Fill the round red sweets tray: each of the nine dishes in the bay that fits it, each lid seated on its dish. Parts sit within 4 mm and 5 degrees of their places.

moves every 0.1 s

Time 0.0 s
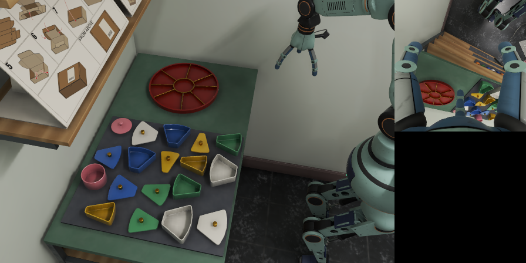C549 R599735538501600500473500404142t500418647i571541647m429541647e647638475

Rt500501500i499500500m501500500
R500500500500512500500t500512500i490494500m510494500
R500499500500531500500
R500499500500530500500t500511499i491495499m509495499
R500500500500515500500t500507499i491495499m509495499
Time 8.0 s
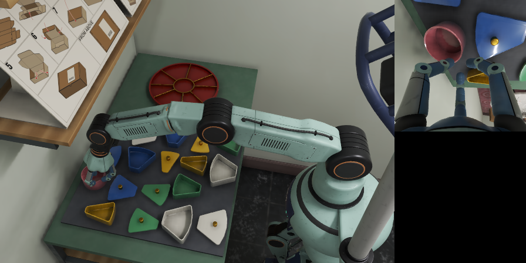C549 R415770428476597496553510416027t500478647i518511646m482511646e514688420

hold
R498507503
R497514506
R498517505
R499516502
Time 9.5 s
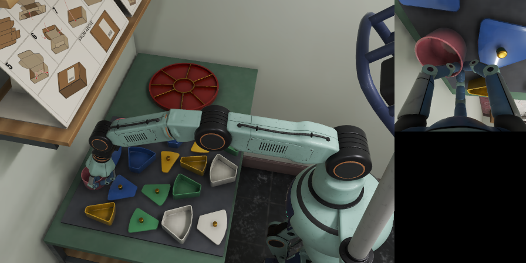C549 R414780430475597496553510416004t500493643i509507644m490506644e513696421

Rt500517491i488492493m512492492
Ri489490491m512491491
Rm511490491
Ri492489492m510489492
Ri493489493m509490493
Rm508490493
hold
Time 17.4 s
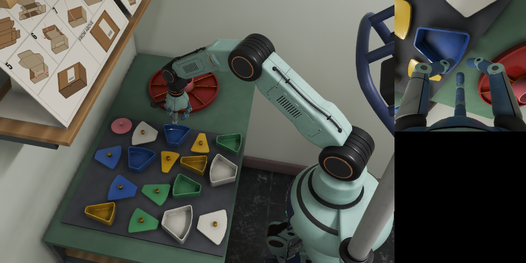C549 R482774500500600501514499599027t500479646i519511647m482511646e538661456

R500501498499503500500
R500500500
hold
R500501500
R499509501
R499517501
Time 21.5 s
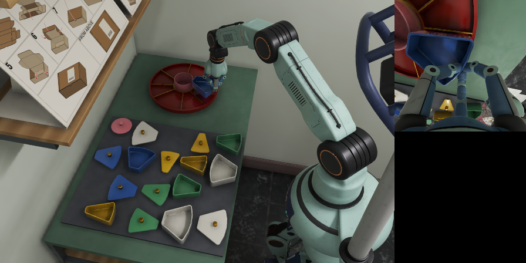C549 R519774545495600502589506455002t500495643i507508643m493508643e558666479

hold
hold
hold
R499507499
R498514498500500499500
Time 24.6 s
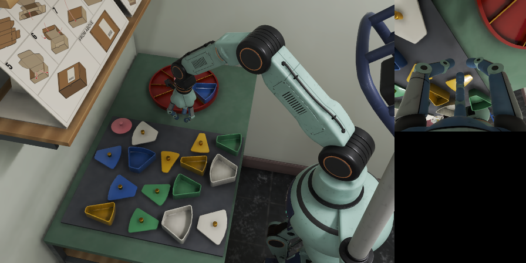C549 R485770497494600502595505530026t500479646i519511647m482510647e542654453

R463498449500475501500
R463499448501475501500
R463500449501475501500
R463500448501475501500
R464501449501475501500
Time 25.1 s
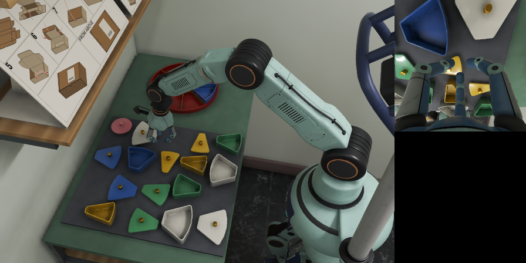C549 R465769469492600500571505571026t500479646i519511647m482510647e534655439

R463501449501475502500
R463502449501475502500
R463503448502475502500
R463503449502475501500
R463503449502475501500
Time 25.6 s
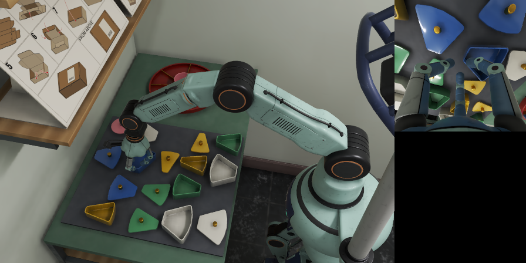C549 R447770444490600500535504594026t500479646i519511647m482510647e524663426

R464504451501476502500
R464504451501476502500
R467504453502478502500
R472505460502481502500
R479506471501486502500
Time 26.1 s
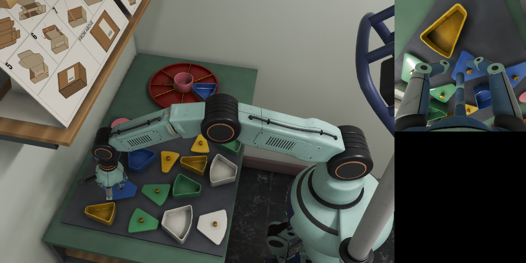C549 R429772418489599499492500600026t500479646i519511647m482510647e516679413

R485507480500492501500
R493504491
R498502497
hold
R500500500
R500501500
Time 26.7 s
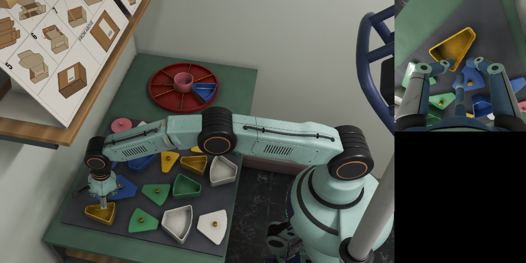C549 R423774410488599498481500598026t500479646i519511647m482510647e514686410

R498509500
R497517501500499501500
R498520501
R500518500
R500510499
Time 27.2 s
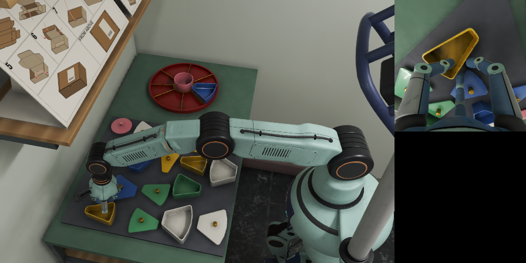C549 R423782410488599498480500598026t500479646i519511647m482510647e513691411

hold
R500500500
hold
Rt500509501i493496501m507496501
Rt500518494i488493495m512493495
Rt500519493i487492494m513493494
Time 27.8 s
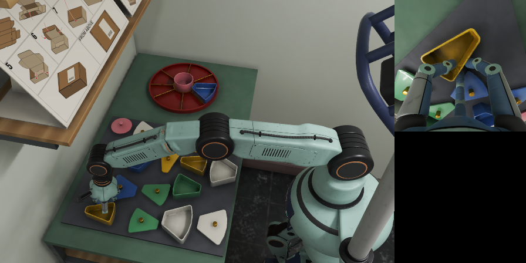C549 R423783410487599498480500598013t500487646i514508647m487508647e513692411

Rt500520489i486492492m514492492
Rt500518490i488491492m512492492
Rt500518489i489489491m511489491
Rt500519488i491489492m509489492
hold
R500500500i492489493m508489493
Rm508488493
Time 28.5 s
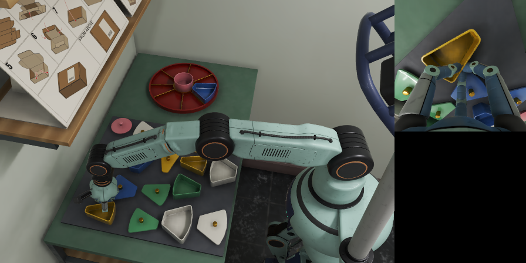C549 R423783410487599498480500598002t500495643i507508643m494508643e513692411

hold
hold
R502487503
R507475508
R520473522499498499500
R533478535499495499500
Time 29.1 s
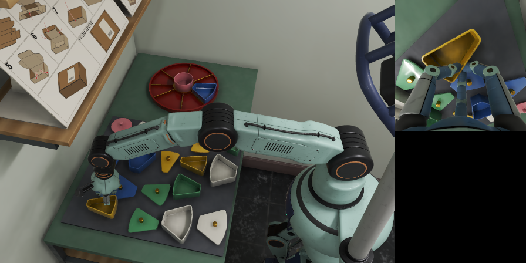C549 R426775415488599497479500598002t500495643i507508643m493508643e515681413

R541482545499494499500
R544486548499494499500
R545489550499494499500
R545490550499494499500
R545491550499494498500
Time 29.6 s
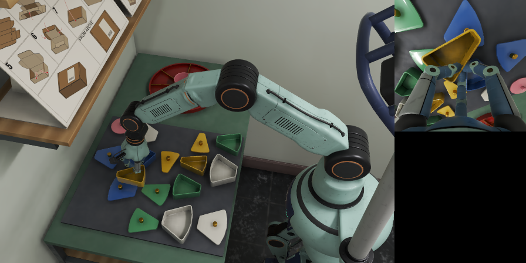C549 R450768440488599494468502595002t500495643i507508643m493508643e528658427

R546491551500494498500
R546493551500494499500
R546494551499493499500
R545495549499493499500
R545496549499494499500
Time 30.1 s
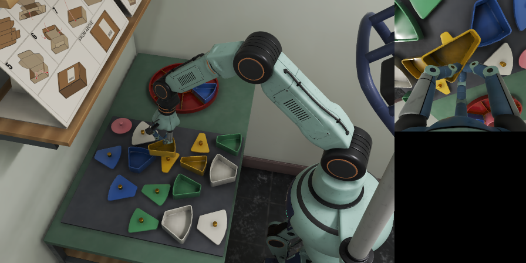C549 R474764467490599491457504590002t500495643i507508643m493508643e540648441

R543497547500494499500
R538499542500495498500
R529502532500497499500
R520504522500498499500
R510503511
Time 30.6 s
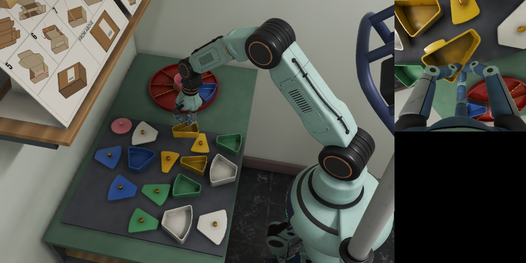C549 R492764487492599489450505586002t500495643i507508643m493508643e548646451

hold
hold
hold
B500499500
B500496500
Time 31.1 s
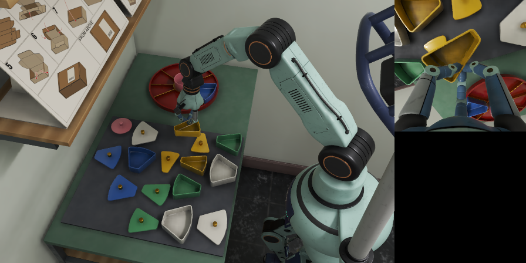C549 R493765488493599490450505586002t500495643i507508643m493508643e548646451

B500493500
B500489500
B500486500
B500482500
B500479500
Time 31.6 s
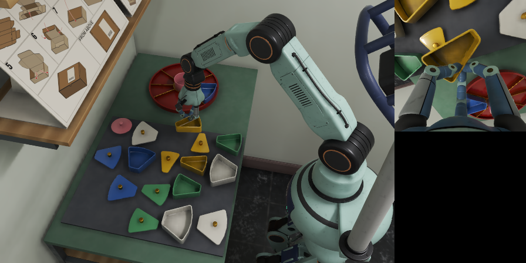C549 R494765493493599490450505586002t500495643i507508643m493508643e549646458

B499476500
B499473500
B500470500
B500468500
B500466499
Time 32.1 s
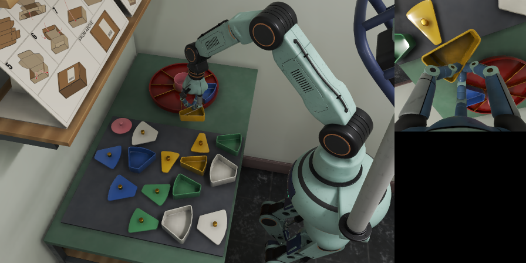C549 R498765509493599490450505586002t500495643i507508643m493508643e553646472

B500465499
B500464500
B500462500
B499462500
B499462500
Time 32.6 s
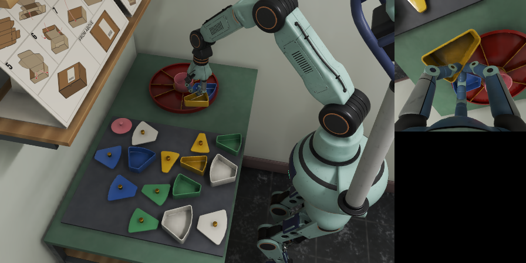C549 R502765527493599490450505586002t500495643i507508643m493508643e557646492

B500462500
B500462500
B500463500
B500464500
B500465500
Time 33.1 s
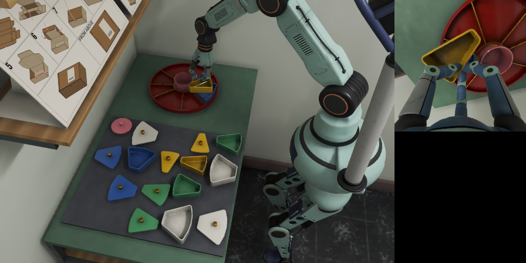C549 R506765549493599490450505586002t500495643i507508643m493508643e561646512

B499467500
B499470499
B500472499
B500474500
B500477500
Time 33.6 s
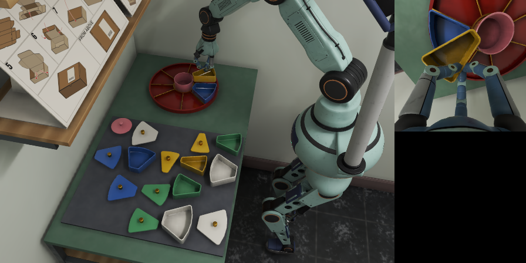C549 R510765565493599490450505586002t500495643i507508643m493508643e565646528

B500481500
B500484500
B500488500
B500491500
B500495500
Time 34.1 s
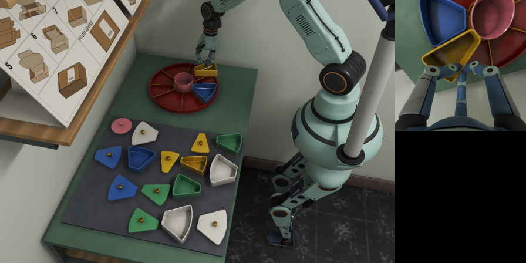C549 R512765573493599490450505587002t500495643i507508643m493508643e567646536

hold
hold
hold
hold
hold
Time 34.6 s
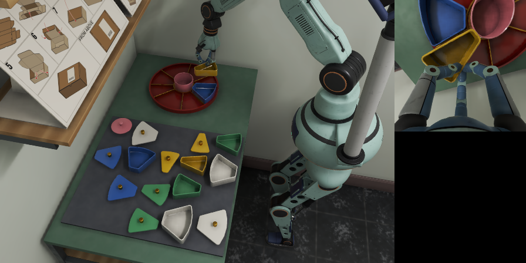C549 R512765574493599490450505587002t500495643i507508643m493508643e567646536

hold
hold
R500504502500500502500
R501510503499499504500
R501518503
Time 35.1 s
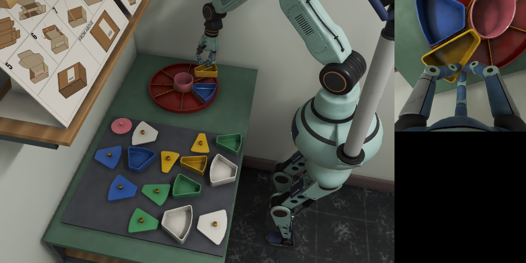C549 R512768574489599489449504586002t500495643i507508643m493508643e567647538

R500524501500500501500
R499528500
R500528500
R501522500
R501515500
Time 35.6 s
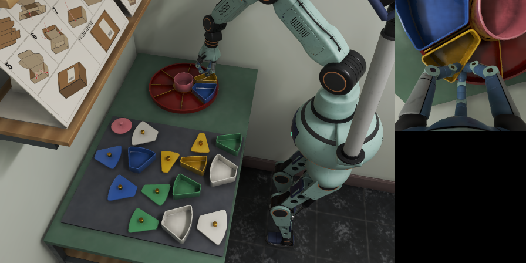C549 R512781574489599489449504586002t500495643i507508643m493508643e563654542

R500508500
hold
hold
Rt500514491i493492495m507492495
Rt500505497i498497498m502497498
Rt500499500i501500500m499500500
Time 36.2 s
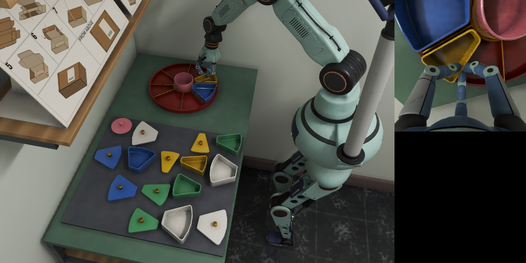C549 R512782575489599489449504586002t500495643i507509643m493509643e562656542

R499500501t500497500i503501500m497501500
Rt500495500i504502500m496502500
Rt500488501i510503502m490503502
Rt500486502m490502502
Rt500491502i506500502m494500502
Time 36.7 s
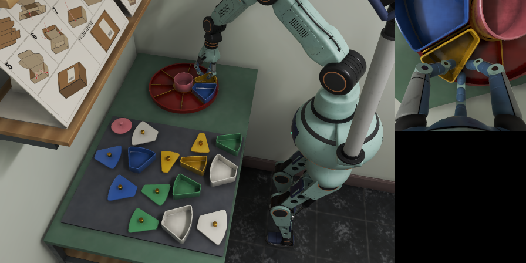C549 R512782575489599489449504586024t500480645i516512645m484511645e562656542

R500498500i503499502m497499502
R500488499t500500501
R502477495m499500501
R505472480500502499500
R509475464501504497500
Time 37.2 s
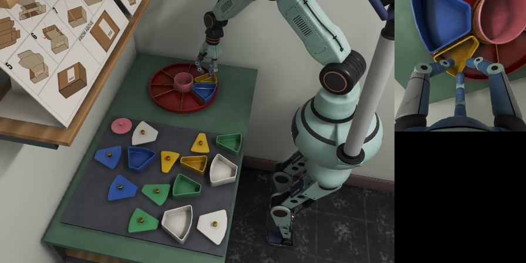C549 R513773569489599490451504587026t500479646i518511647m482511647e565649538

R511483451501506495500
R513491443501507494500
R514497440502507494500
R514499441502507495500
R515499440501507495500
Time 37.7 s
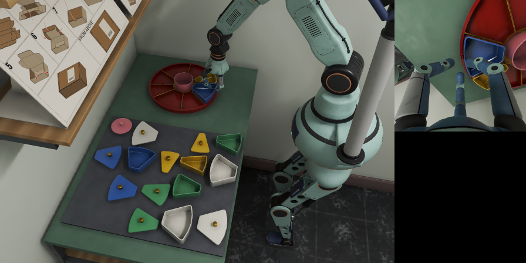C549 R521769539498600495463504593026t500479646i518510647m482511647e568637520

R515500439501508495500
R514502440502508495500
R514503440502507494500
R514504439502507495500
R514505441502507495500
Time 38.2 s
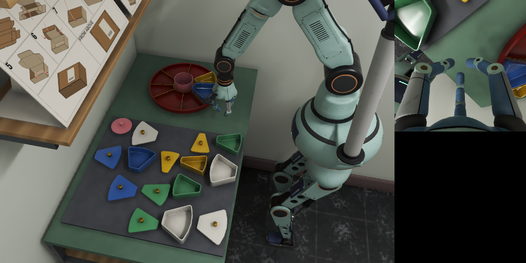C549 R530770506506600500476501597026t500479646i518510647m482511647e569632503

R514506445502507495500
R512507452501506496500
R508508464500505497500
R505507476500503498500
R502505489
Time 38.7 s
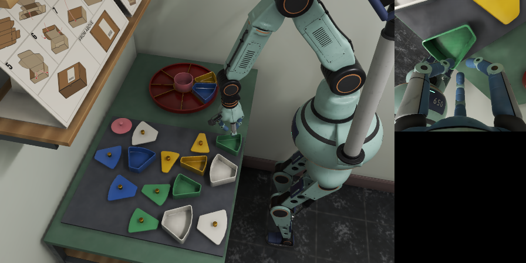C549 R535774487512599503484499599026t500479646i518510647m482511647e566634491

R501502497
R500500500
hold
hold
hold
R499509502
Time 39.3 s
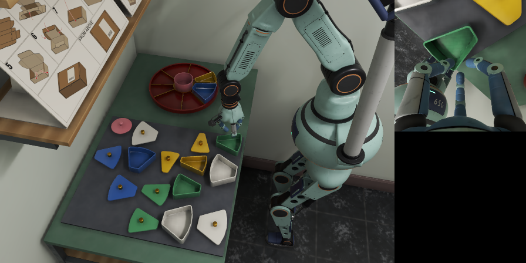C549 R535774486512599502485500599026t500479646i518510647m482511647e566634490

R499517503
R499519502
R499517501
R500510500
hold
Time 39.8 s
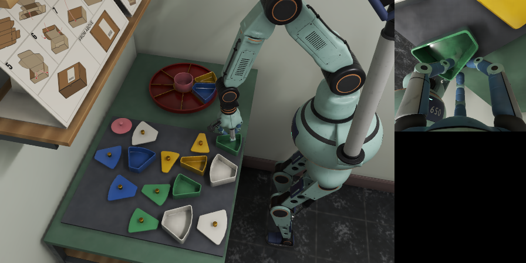C549 R535782487512599502485500599026t500479646i518510647m482511647e559639490

hold
R500500500
Rt500509500i493496500m507496500
Rt500518494i488493495m512493495
Rt500519493i487493494m513492494
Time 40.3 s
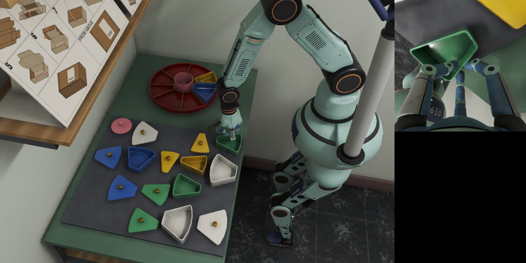C549 R535782487512599502485500599007t500490644i511507645m489507645e559639490

Rt500519490i487492492m513492493
Rt500518490i488491491m512492492
Rt500517490i489489491m511490491
Ri490488492m509489492
Ri491488492
R500500500m507489493
Ri492488492
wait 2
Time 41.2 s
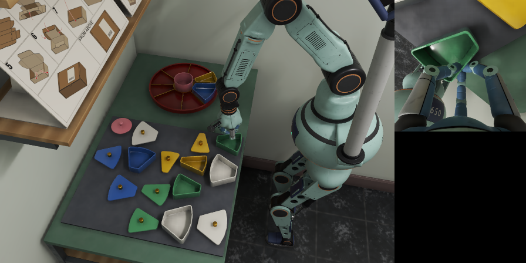C549 R535783487512599502485500599001t500494643i507508643m493508643e559639490

R500487500
R500473500
R501463500
R500457501
R495455504
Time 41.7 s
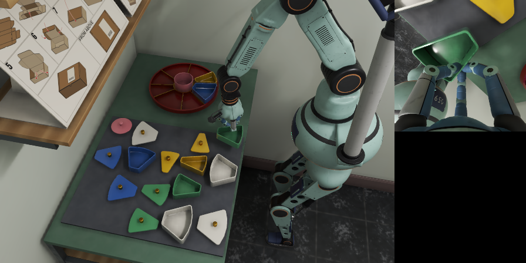C549 R535768487512599502485500599002t500494643i507508643m493508643e571630491

R490457510500496499500
R481470520500483499500
R472482528500469498500
R471492529500460498500
R474496526500455498500
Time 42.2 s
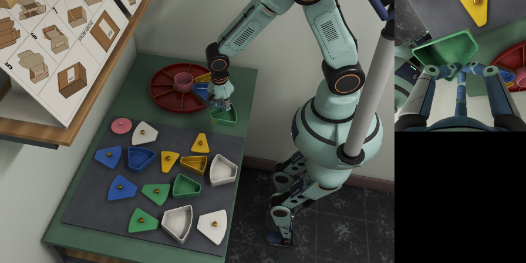C549 R524754498512599506447501585002t500494643i507508643m493507643e575627495

R477498524500453498500
R478499524500454499500
R477499524500453499500
R477499524500452499500
R478500523500453499500
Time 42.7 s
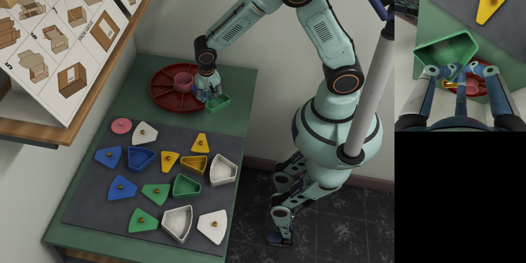C549 R511753511506599513401504514002t500494643i507508643m493507643e570631499

R478500524500453499500
R478500524500453500500
R478500525500453500500
R478500525501453500500
R477500524501453500500
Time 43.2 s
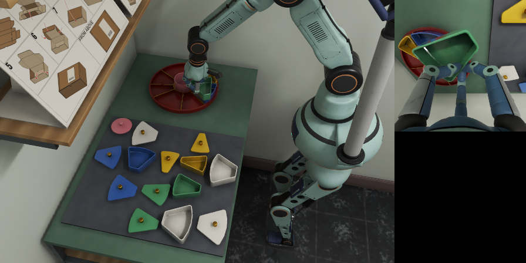C549 R498753524495599513426505433002t500494643i507508643m493508643e566634504

R477501525500453500500
R475502528500454500500
R469502534500463500500
R462503540500473500500
R458506544501485500500
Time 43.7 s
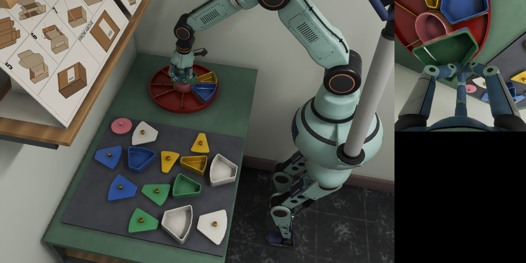C549 R482754541489599505490504401002t500494643i507508643m493507643e558644514

R458509544501495501500
R462514540
R466521537
R474529528
R481535519
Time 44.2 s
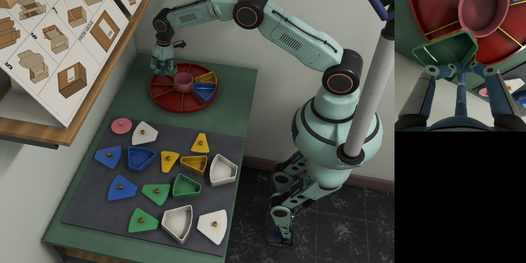C549 R463764561489599505495504400002t500494643i507508643m493507643e544670526

R489531509
R496525504
R499514501
hold
hold
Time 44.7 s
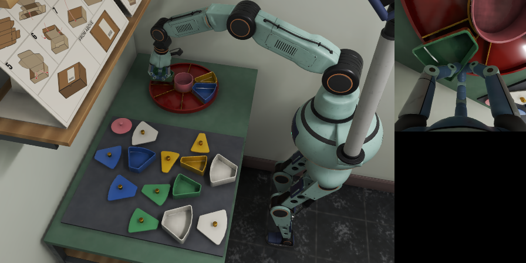C549 R460775564488599505494505400002t500494643i507508643m493507643e541680528

hold
R500504501501500498500
R501508502501500497500
R500510502501499498500
R500510501
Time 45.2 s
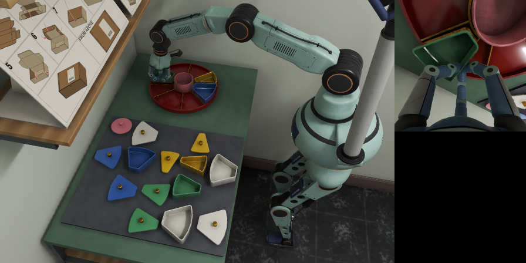C549 R460778565491599506495506400002t500494643i507508643m493508643e540683529

R500512500
R500511500
R500507500
hold
hold
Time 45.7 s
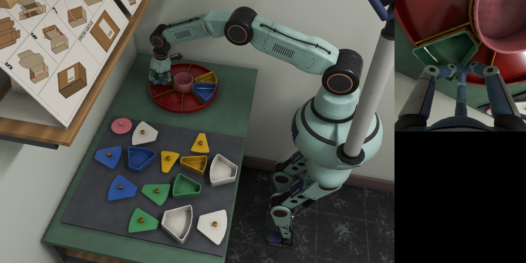C549 R460782565491599507495506400002t500494643i507508643m493508643e539686529

hold
Rt500508496i496494497m504494497
Rt500501500i499500500m501500500
R500499500t500498500i502501500m498501500
R500499499t500496500i504502500m496502500
Rt500490500i508502501m492502501
Rt500488501i510503502m490503502
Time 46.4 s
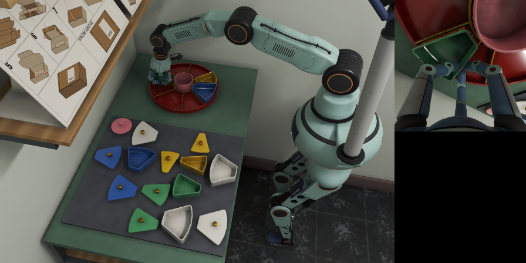C549 R460782564491599507495506400011t500489644i510510643m490510643e539686529

Rt500490502i507501503m493501503
Rt500495502
R500498500m498500501
R501489498500501500500i501500501
R503479493499504500500m499500500
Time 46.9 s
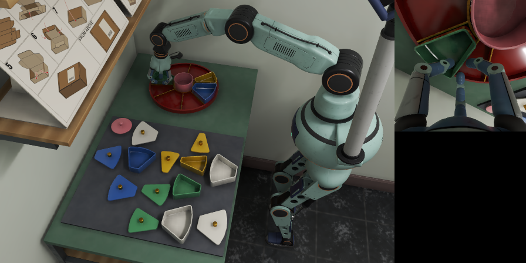C549 R460780564491599507495506400026t500479646i518511646m482511646e540684528

R508478478498516500500
R514483463496529500500
R518489453495538501500
R520493448495543501500
R522495446495545500500
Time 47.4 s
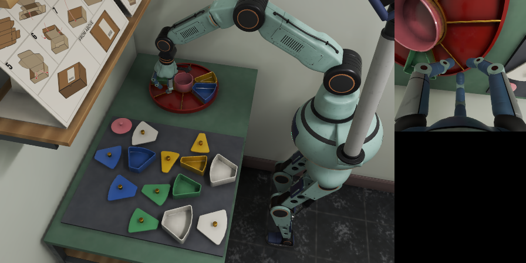C549 R469772541492600505436499423027t500479646i518511647m482511646e544665518

R522496446495546500500
R521497447495545500500
R521498446495546500500
R520498446495545500500
R521499446495546499500
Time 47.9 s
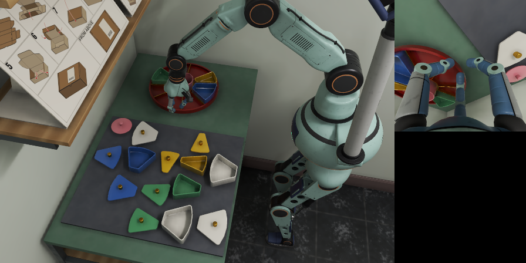C549 R481770512494600503400495498027t500479646i518511647m482511646e549651504

R521500447496546499500
R521501446496546499500
R521501445497546500500
R521502446497546499500
R521503447497545499500
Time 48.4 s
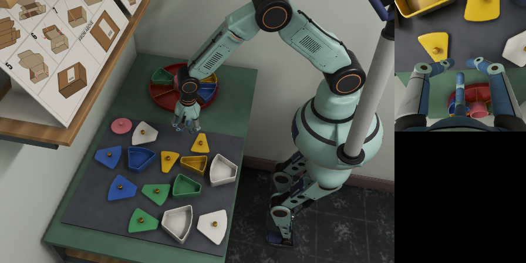C549 R493771483497600502433497574027t500479646i518511647m482511646e554645490

R521503447497545499500
R518504453497541499500
R516505459498535499500
R512506470498524499500
R508506481499514499500
